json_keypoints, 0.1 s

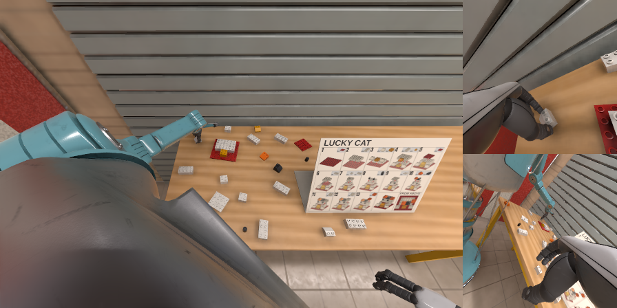R 343 -230 151, 3 17 -98, 17 97 17, 60, tips 15 10 125, 21 84 126, 4 85 125. L 403 605 24, -1 0 -100, -30 -95 0, 16, tips 15 -25 125, 15 -68 127, 7 -44 74. Base. Head 45 52. Camera 100 53 660, 43 44 -79, 71 -71 0
{"right": {"points": [339.0, -250.2, 269.5, 336.1, -268.3, 144.4, 349.7, -191.1, 158.3], "thumb": [15.1, 9.6, 124.6], "index": [21.2, 83.6, 125.6], "middle": [4.1, 84.7, 125.4]}, "left": {"points": [403.8, 605.1, 143.8, 397.8, 587.8, 23.9, 408.4, 621.7, 23.8], "thumb": [14.7, -25.3, 125.5], "index": [14.6, -67.9, 126.6], "middle": [6.7, -43.7, 74.4]}, "base": [0.0, 0.0, 0.000], "head": [0.786, 0.908]}

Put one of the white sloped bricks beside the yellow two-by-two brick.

{"right": {"points": [338.8, -249.8, 269.7, 336.0, -268.0, 144.6, 349.5, -190.8, 158.4], "thumb": [14.7, 9.4, 124.6], "index": [21.1, 83.8, 125.7], "middle": [4.1, 84.8, 125.4]}, "left": {"points": [403.8, 605.4, 143.1, 399.8, 595.0, 23.2, 406.1, 615.1, 23.1], "thumb": [15.7, -33.3, 122.5], "index": [16.6, -55.9, 122.6], "middle": [6.7, -43.7, 71.4]}, "base": [0.0, -0.1, 0.000]}
